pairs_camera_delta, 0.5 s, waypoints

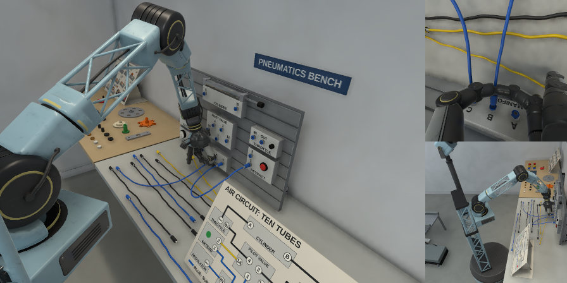R -29 105 1256, 25 89 37, -62 -14 77, 0, tips 0 -14 159, 30 108 170, 0 7 161, -30 94 176. Base. Camera 769, 5 -87 -49

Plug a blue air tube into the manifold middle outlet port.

position x=+1 y=-1 z=+0 rotation rx=+0.1 ry=+0.0 rz=-0.1 thumb thumb_x=+0 thumb_y=+15 thumb_z=-10 index index_x=+0 index_y=+1 index_z=+0 middle middle_x=+0 middle_y=-22 middle_z=-15 ring ring_x=+0 ring_y=+2 ring_z=-1 | base forward=+0 left=+0 turn_left=+0.0
